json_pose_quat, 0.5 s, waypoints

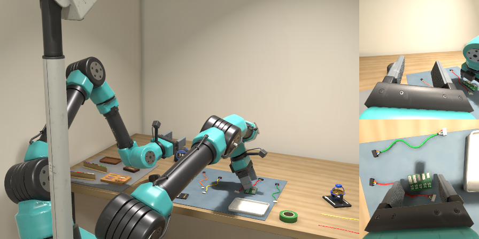R 814 -31 42, 18 -41 -89, -92 -40 0, 76. L 688 251 185, 98 1 18, 3 -99 -12, 62. Camera -665 -972 739, 72 64 -25, 67 -74 1
{"right": {"position": [0.814, -0.031, 0.042], "rotation": [0.124, 0.815, -0.532, 0.193], "gripper": 0.076}, "left": {"position": [0.688, 0.251, 0.185], "rotation": [0.052, -0.640, 0.036, -0.766], "gripper": 0.062}}

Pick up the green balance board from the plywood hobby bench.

{"right": {"position": [0.819, -0.044, 0.019], "rotation": [0.121, 0.814, -0.533, 0.195]}}
